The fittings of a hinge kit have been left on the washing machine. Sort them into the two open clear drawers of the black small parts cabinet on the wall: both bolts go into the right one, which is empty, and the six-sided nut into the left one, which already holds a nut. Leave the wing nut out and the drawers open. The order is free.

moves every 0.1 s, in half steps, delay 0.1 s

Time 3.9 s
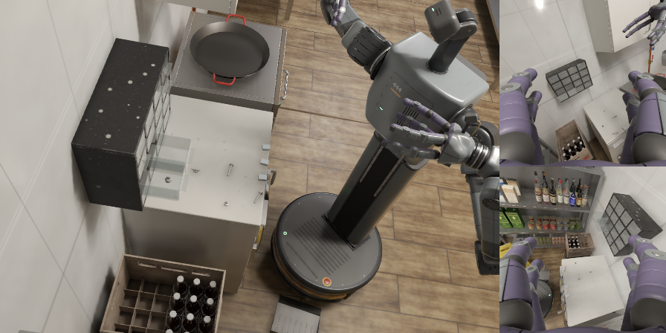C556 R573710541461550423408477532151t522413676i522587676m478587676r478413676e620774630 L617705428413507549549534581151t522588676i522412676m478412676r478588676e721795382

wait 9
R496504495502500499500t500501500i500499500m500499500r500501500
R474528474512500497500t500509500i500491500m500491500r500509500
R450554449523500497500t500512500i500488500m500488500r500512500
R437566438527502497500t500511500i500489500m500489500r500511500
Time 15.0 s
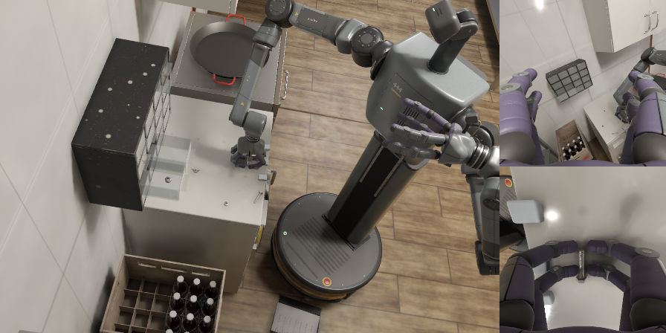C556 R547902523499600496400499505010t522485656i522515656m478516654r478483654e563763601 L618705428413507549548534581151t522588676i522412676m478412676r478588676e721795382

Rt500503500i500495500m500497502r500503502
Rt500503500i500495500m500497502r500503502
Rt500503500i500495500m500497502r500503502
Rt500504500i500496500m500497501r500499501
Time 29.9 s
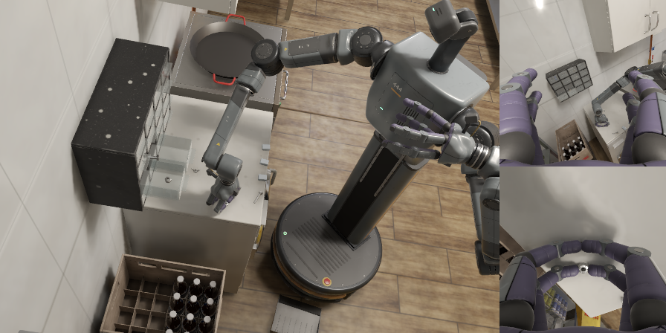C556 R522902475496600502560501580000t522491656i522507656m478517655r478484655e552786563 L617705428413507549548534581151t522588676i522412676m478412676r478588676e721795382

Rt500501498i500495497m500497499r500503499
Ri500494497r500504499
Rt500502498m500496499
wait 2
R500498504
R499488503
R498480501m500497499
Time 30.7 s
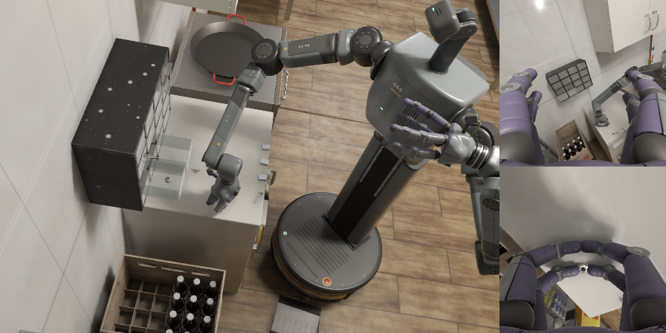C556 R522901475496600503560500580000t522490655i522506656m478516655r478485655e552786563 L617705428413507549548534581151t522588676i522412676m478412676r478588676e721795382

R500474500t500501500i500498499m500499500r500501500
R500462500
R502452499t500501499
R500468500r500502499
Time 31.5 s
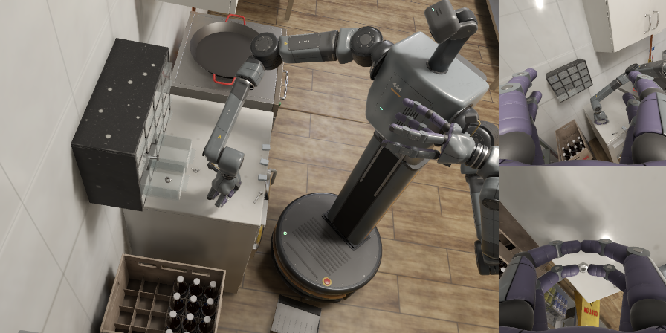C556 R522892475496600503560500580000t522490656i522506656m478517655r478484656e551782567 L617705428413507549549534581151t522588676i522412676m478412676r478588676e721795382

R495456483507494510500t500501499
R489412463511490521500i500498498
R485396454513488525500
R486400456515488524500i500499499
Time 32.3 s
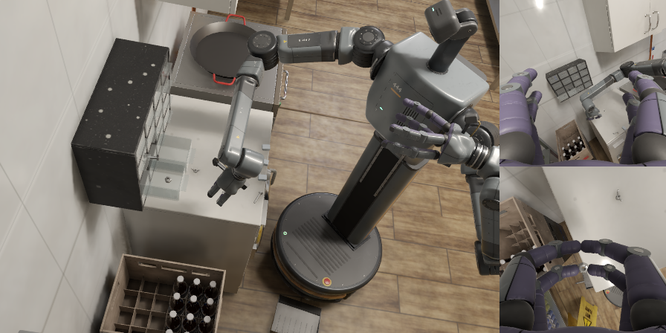C556 R515854460465592516546502589000t522490655i522506655m478517655r478484656e545770554 L617705428413507549548534581151t522588676i522412676m478412676r478588676e721795382

R487400460510488519500
R485400461510488518500e491458458
R485402459510488518500
R483402460509490516500
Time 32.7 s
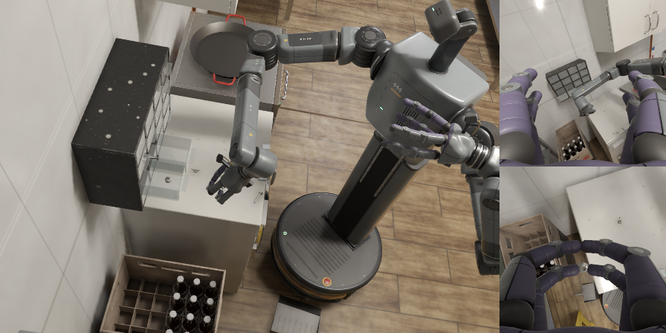C556 R512834453452586518538502593000t522490655i522506655m478517655r478484656e543764547 L617705428413507549548534581151t522588676i522412676m478412676r478588676e721795382

R485402461507490512500
R485400461505490511500
R484400461504490509500
R484400461503490507500
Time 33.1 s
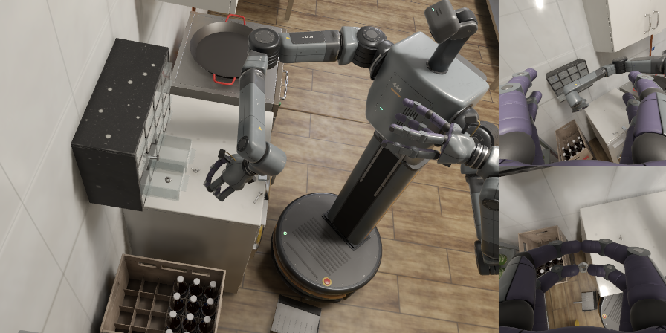C556 R508812444443580518530500595000t522490655i522506655m478517655r478484656e543755539 L617705428413507549548534581151t522588676i522412676m478412676r478588676e721795382

R484400461502490506500
R484400461502490504500
R484400461499490503500
R482400462499490503500
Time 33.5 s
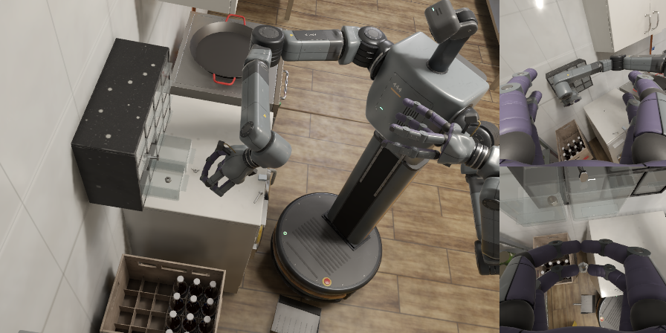C556 R503787434439578514522500598000t522490655i522506655m478517655r478484656e544744531 L617705428413507549548534581151t522588676i522412676m478412676r478588676e721795382

R475402461501490502500
R464408461501492502500t500502500i500497499
R439428465498492501500
R418450470498492501500
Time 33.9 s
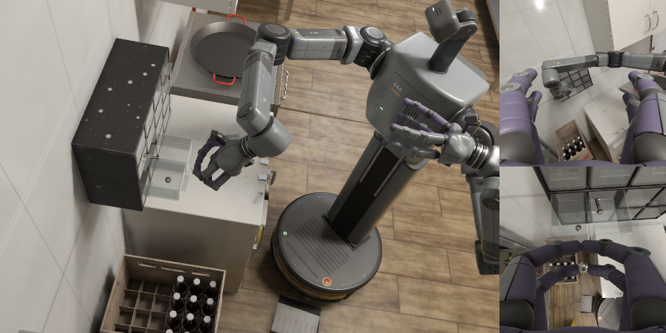C556 R497768426438577511516499599000t522490656i522506655m478517655r478484656e546737524 L617705428413507549548534581151t522588676i522412676m478412676r478588676e721795382

R401478481499494498500
R395502488499496498500t500501499i500498499
R411526495497496499500
R438540496
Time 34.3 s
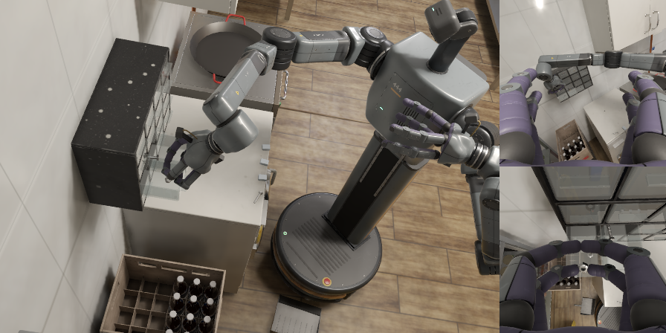C556 R474766422440579508512499599000t522490656i522506656m478517655r478484656e549734515 L617705428413507549548534581151t522588676i522412676m478412676r478588676e721795382

R467544499
R488540498
R496526502
hold
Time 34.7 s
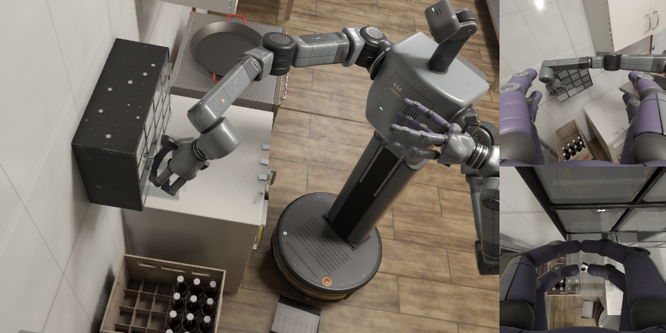C556 R469774422439579507512500599000t522490656i522506656m478517655r478484656e549737514 L617705428413507549548534581151t522588676i522412676m478412676r478588676e721795382

hold
hold
R500498500t500499499i500500499m500500499r500500499
R500494500t500492501i500509500m500504500r500496500
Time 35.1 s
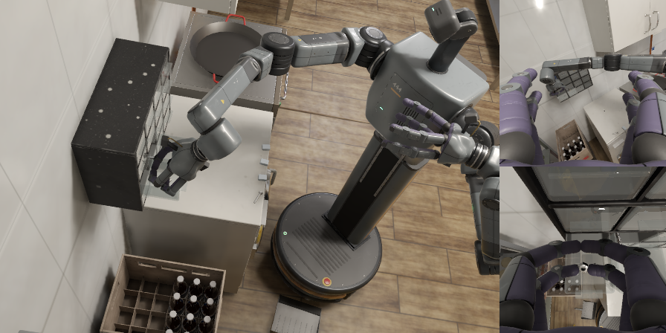C556 R469774422439579507512500599000t522490656i522506656m478517655r478484656e549737515 L617705428413507549549534581151t522588676i522412676m478412676r478588676e721795382

Rt500485501i500519500m500509500r500490500
Rt500484502i500521501m500510501r500489501
hold
Rt500496500i500507500
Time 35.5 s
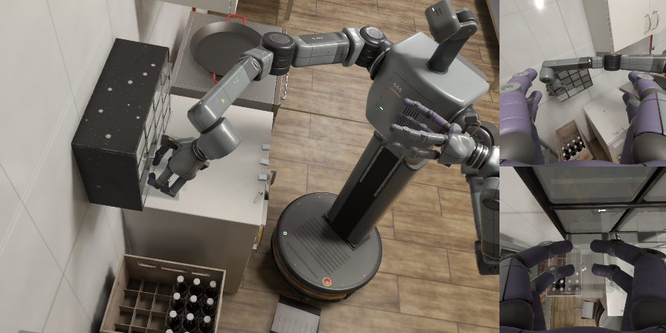C556 R469773422439579507511500599030t522474657i522524656m478525656r478475656e549737515 L617705428413507549549534581151t522588676i522412676m478412676r478588676e721795382

R504496500t500499499
R529480501
R557464502500498500500
R582470509500494500500
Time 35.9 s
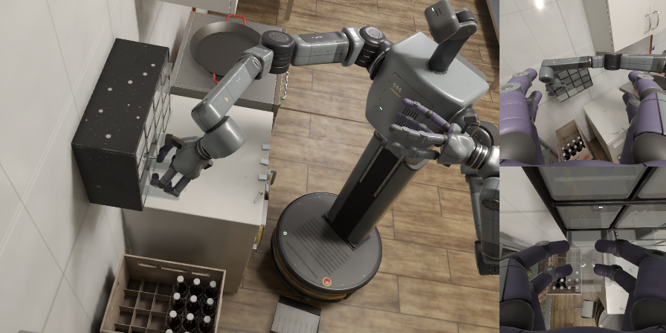C556 R475769422439579506511500599037t522472656i522528656m478527656r478473656e548736517 L617705427413507549549534581151t522588676i522412676m478412676r478588676e721795382

R597490518502490499500
R596512526501488497500
R591532531501486497500
R578554534501484497500
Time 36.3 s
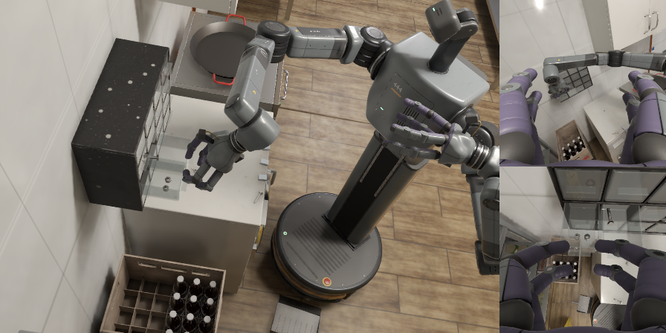C556 R494769425438578501503500600037t522472656i522528656m478527656r478473656e545736527 L617705428413507549549534581151t522588676i522412676m478412676r478588676e721795382

R568572536501482497500
R556582539502480495500
R548588541502480495500
R543590540501480497500
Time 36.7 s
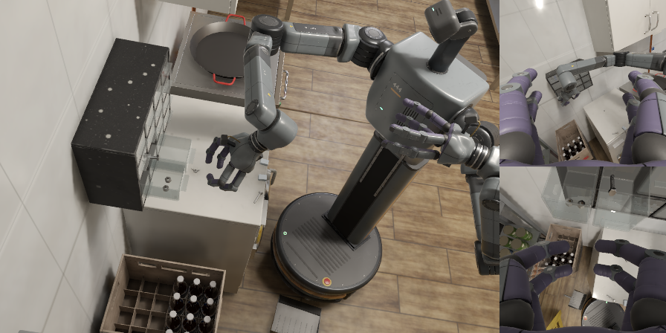C556 R508785433439579493488500599037t522472656i522528656m478527656r478473656e542743542 L617705428413507549549534581151t522588676i522412676m478412676r478588676e721795382

R541590539501480497500
R541588539501480497500
R542590538501480497500
R541588539502480495500
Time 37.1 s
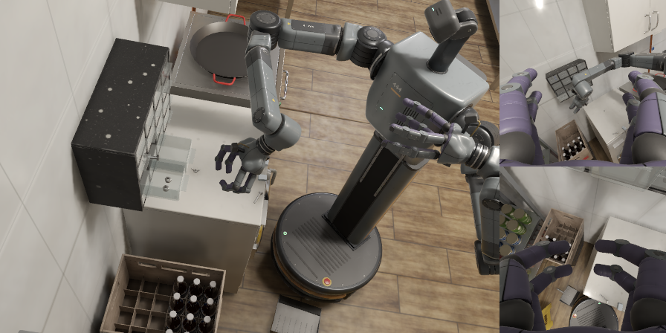C556 R517805441442580484473499596037t522472656i522528656m478527656r478473656e542751556 L617705428413507549549534581151t522588676i522412676m478412676r478588676e721795382

R541588539502478495500
R541588539502478495500
R541588539504478494500
R541588539504478494500
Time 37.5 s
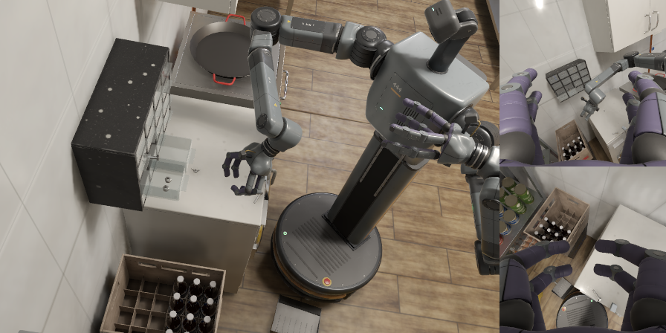C556 R527825450448582476457499590037t522472656i522528656m478527656r478473656e545756568 L617705428413507549549534581151t522588676i522412676m478412676r478588676e721795382

R541588539504478494500
R540588537506478493500
R540586537507478491500
R540586537507478491500
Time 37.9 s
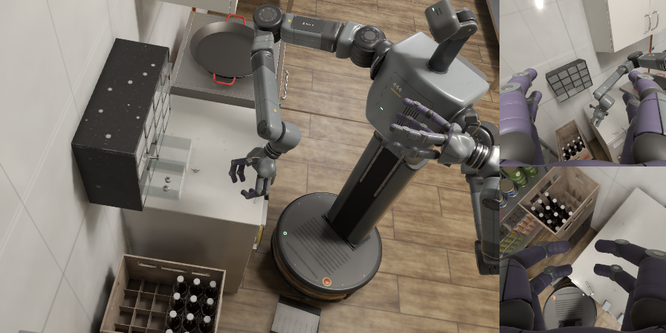C556 R536845458456585471442498582037t522472656i522528656m478527656r478473656e549761578 L617705428413507549549534581151t522588676i522412676m478412676r478588676e721795382

R539588540509476490500e510508519
R540588537509476490500
R537586536509476490500
R540588537511476489500
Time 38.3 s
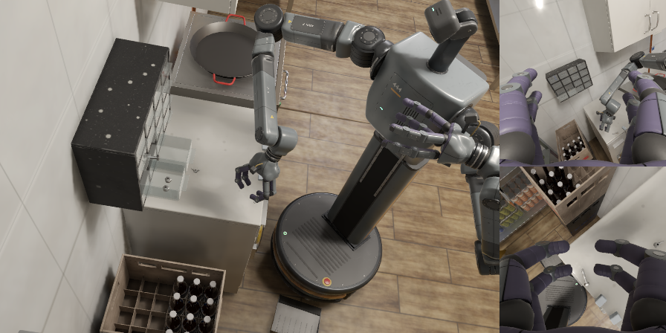C556 R547867467470591470427498568037t522472656i522528656m478527656r478473656e551765583 L617705428413507549549534581151t522588676i522412676m478412676r478588676e721795382

R540586537511478489500
R539584536510478487500
R536576533509478490500
R522548521506486493500
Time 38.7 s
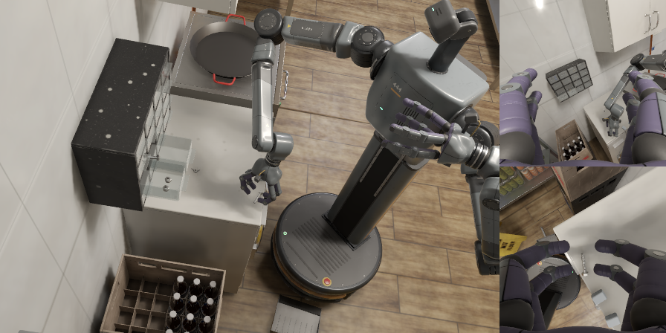C556 R554884474481594473417499556037t522472656i522528656m478527656r478473656e552768583 L617705428413507549549534581151t522588676i522412676m478412676r478588676e721795382

R510520509
hold
R500500500500500500500
hold
hold
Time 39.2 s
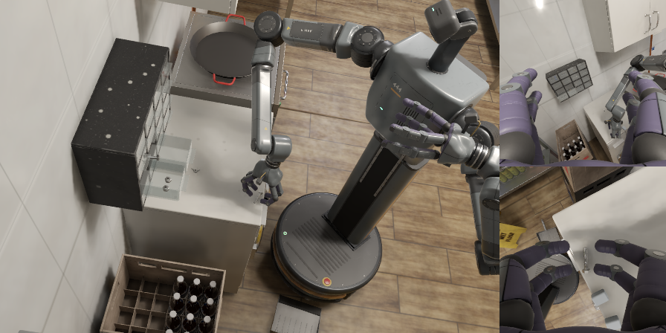C556 R557889476484595474415500552037t522472656i522528656m478527656r478473656e552770582 L617705428413507549548534581151t522588676i522412676m478412676r478588676e721795382

R497512503510498493500t500506500i500496500m500496500r500504500
R496526506523496488500i500495500m500495500r500505500e484506457
R497532503526496485500t500506500i500495500m500495500r500505500
R496532502524496485500i500495500m500495500r500505500
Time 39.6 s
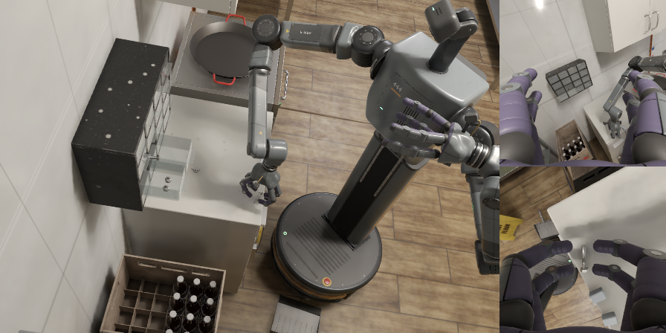C556 R556892477490598484414500550028t522477656i522524656m478524656r478476656e551771578 L617705428413507549548534581151t522588676i522412676m478412676r478588676e721795382

R499534503518496490500t500502500i500496500
R500534504510498493500t500497500i500499500m500499500r500501500
R502530504t500500498i500497498m500496498r500504498
R501522502t500502500i500499500m500499500r500501500
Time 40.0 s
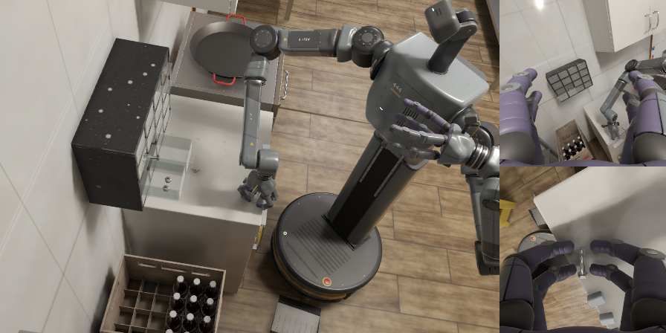C556 R556900478498600495413500549024t522478656i522521656m478520656r478480656e549774569 L617705427413507549549534581151t522588676i522412676m478412676r478588676e721795382

R500512500t500502499i500498499m500498499r500503499
Rt500503499i500496499m500496499r500504499
Rt500501500i500500501m500501501r500499501
Rm500502502r500498502
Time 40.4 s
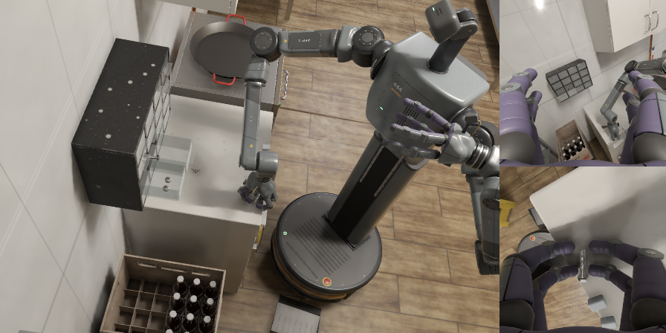C556 R556902478498600496413500549018t522481655i522518655m478517654r478483654e549776568 L617705428413507549548534581151t522588676i522412676m478412676r478588676e721795382

Rt500503501i500498501m500499502r500502502
Rt500505500i500495500m500498502
Rt500505500i500495500m500497502r500503502
Rt500504500i500495500m500496501r500504501
Rt500503500i500495500m500496501r500504501
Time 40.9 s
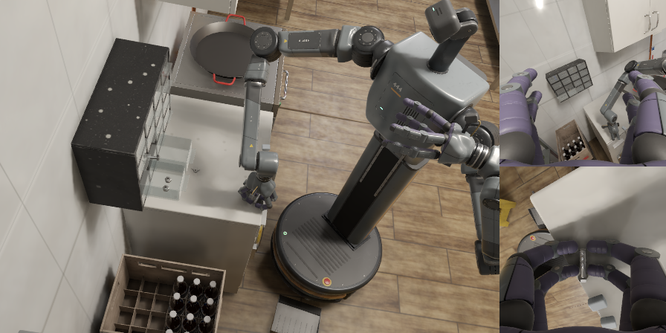C556 R557902478498600496413500549009t522486655i522514656m478515655r478485655e549776568 L617705428413507549548534581151t522588676i522412676m478412676r478588676e721795382

Rt500503500i500495500m500496501r500504501
Rt500503500i500495500m500501501r500499501
Rt500504500i500495500
Rt500504500
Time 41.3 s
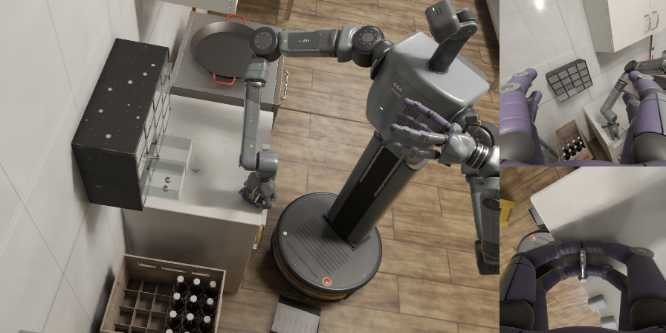C556 R556902478498600496413500549000t522489656i522509656m478513655r478487655e549776568 L617705428413507549548534581151t522588676i522412676m478412676r478588676e721795382

Rt500504500i500500499
Rt500500499i500498499m500500501r500500501
Rt500501498i500495497m500497499r500503499
Rt500502497i500492496m500494498r500506498
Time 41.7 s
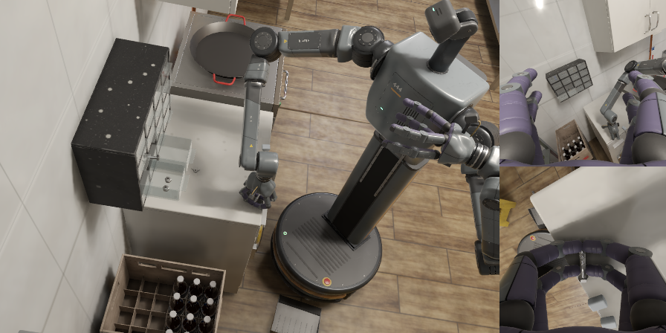C556 R556902478498600496413500549000t522492656i522508656m478513655r478487655e549776568 L617705428413507549548534581151t522588676i522412676m478412676r478588676e721795382

hold
hold
hold
hold
R499498503
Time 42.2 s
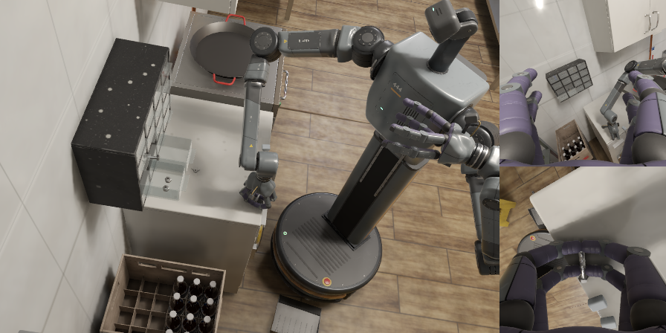C556 R556902478498600496413500549000t522491655i522506655m478512654r478488654e549776568 L617705428413507549548534581151t522588676i522412676m478412676r478588676e721795382

R499490503
R500482500
R500474500
R500460500
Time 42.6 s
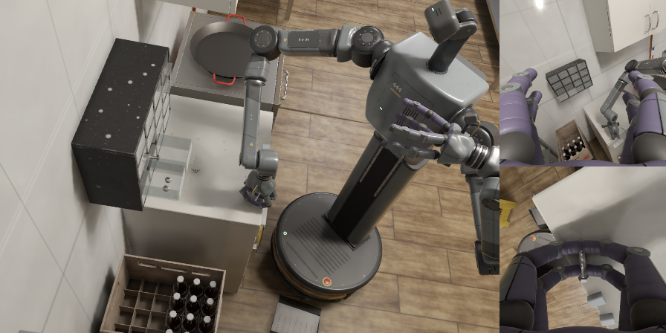C556 R556899478498600495413500549000t522491655i522506655m478512655r478488655e549775569 L617705428413507549549534581151t522588676i522412676m478412676r478588676e721795382

R502452499
R500468500
hold
hold
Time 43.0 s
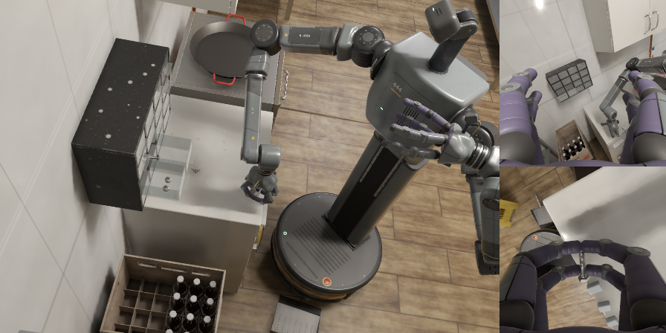C556 R556892478498600495413500549000t522491655i522506655m478512655r478488655e549771572 L617705428413507549549534581151t522588676i522412676m478412676r478588676e721795382

hold
hold
R485460491493510509500
R470418485486522517500
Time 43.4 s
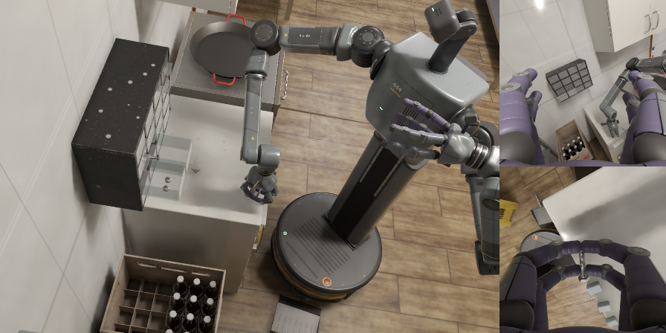C556 R556891478497600495413500550000t522491655i522506655m478512655r478488655e549771572 L617705428413507549549534581151t522588676i522412676m478412676r478588676e721795382

R464404483484526518500
R466408482484526518500
R465408480483526520500e504468524
R464408481484526520500e502468521
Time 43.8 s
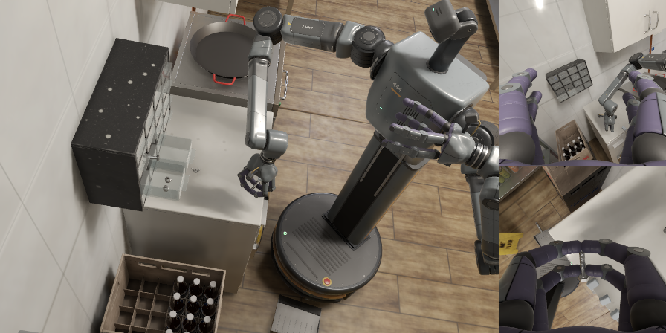C556 R547870474480597484425496566000t522491655i522506655m478512655r478488655e550765580 L617705428413507549549534581151t522588676i522412676m478412676r478588676e721795382

R464408481484526518500
R465408480484526518500
R464406481486524519500
R463406479488524518500
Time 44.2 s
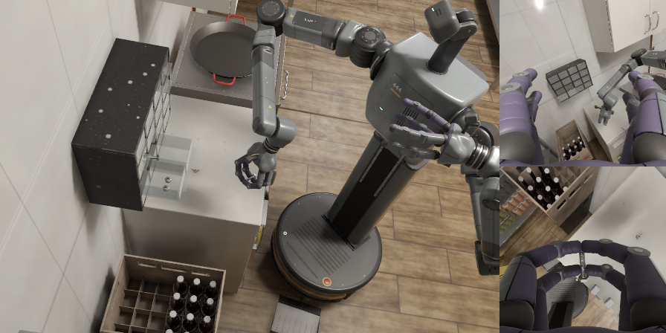C556 R539849469463590477440496580000t522491655i522506655m478512655r478488655e551759585 L617705428413507549549534581151t522588676i522412676m478412676r478588676e721795382

R462406477487524516500
R465406478489524515500
R465406478491524515500e488480477
R462406477493524514500e484474472
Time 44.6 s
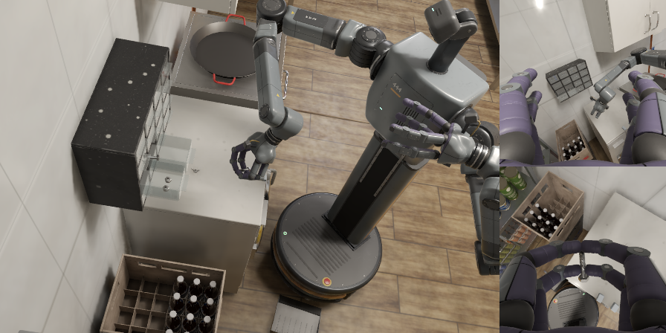C556 R530827465448583478457497590000t522491655i522506655m478512655r478488655e550755584 L617705428413507549548534581151t522588676i522412676m478412676r478588676e721795382

R462406477494522511500
R465406478494522511500
R463406479496522510500
R460406478498520510500
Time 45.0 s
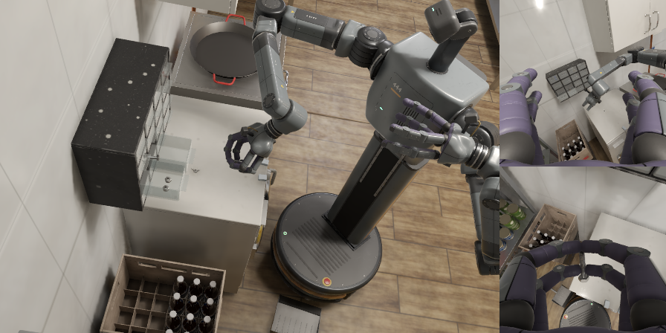C556 R521806460438577484473499596000t522491655i522506655m478512655r478488655e547750577 L617705428413507549548534581151t522588676i522412676m478412676r478588676e721795382

R462406477499520507500
R462406477499520507500
R462404477499520507500e491462447
R460406478499520507500e492464447
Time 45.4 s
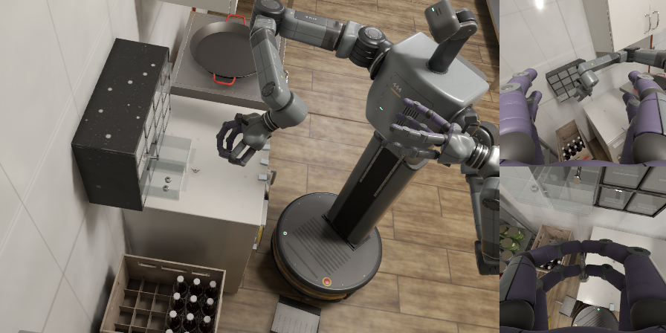C556 R512785455432573493488499599000t522491655i522506655m478512655r478488655e544745567 L617705428413507549548534581151t522588676i522412676m478412676r478588676e721795382

R451412477501520506500e494468446
R439422480500518504500
R421440484499516503500
R407464490499514503500
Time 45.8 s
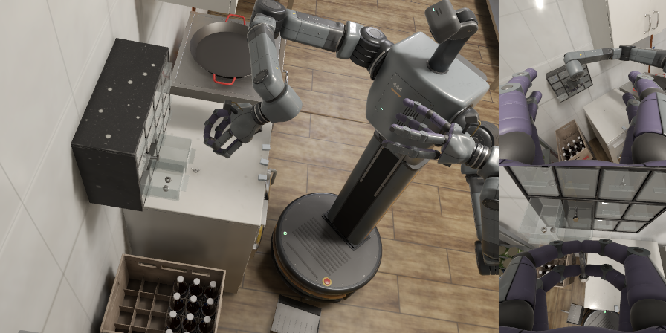C556 R497765451430571504505499600000t522491655i522506655m478512655r478488655e543737553 L617705428413507549548534581151t522588676i522412676m478412676r478588676e721795382

R397486494500510500500
R399506497499506498500
R419526500
R444540500498502501500
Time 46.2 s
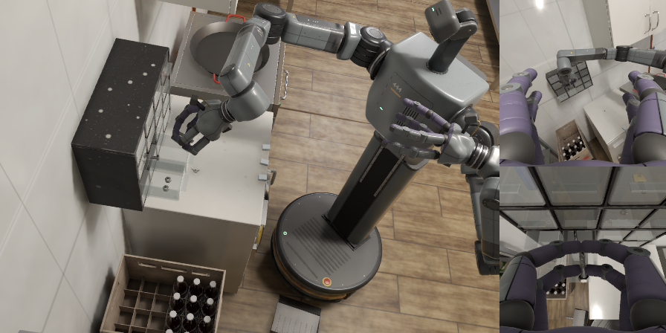C556 R478764450431572508511499599000t522491655i522506655m478512655r478488655e543736548 L617705428413507549548534581151t522588676i522412676m478412676r478588676e721795382

R471544499
R489538500
R499522503
hold
